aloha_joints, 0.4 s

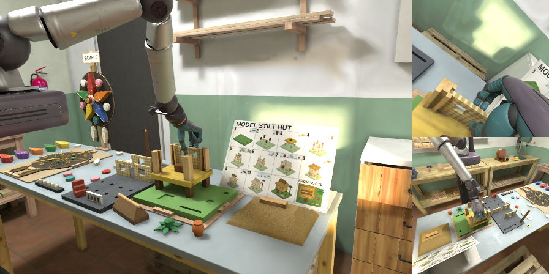R joints 40 74 38 94 38 -25 -78, 620 -76 148, 3 -2 -100, 100 -4 3, 25, tips 15 27 124, 24 67 126, 7 67 125, -10 41 65, -22 40 58. Torso joints 968. Base. Camera -244 -718 455, 82 53 -23, 54 -84 -4
[0.691, 1.297, 0.670, 1.633, 0.666, -0.440, -1.358, 0.26, 0.015, 0.027, 0.124, 0.024, 0.067, 0.126, 0.007, 0.067, 0.125, -0.010, 0.041, 0.065, -0.022, 0.040, 0.058, 0.968, 0.000, 0.000, 0.000]

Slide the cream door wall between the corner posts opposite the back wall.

[0.676, 1.210, 0.656, 1.670, 0.739, -0.414, -1.369, 0.27, 0.015, 0.027, 0.124, 0.024, 0.067, 0.126, 0.007, 0.067, 0.125, -0.010, 0.040, 0.066, -0.021, 0.039, 0.060, 0.967, 0.000, 0.000, 0.000]
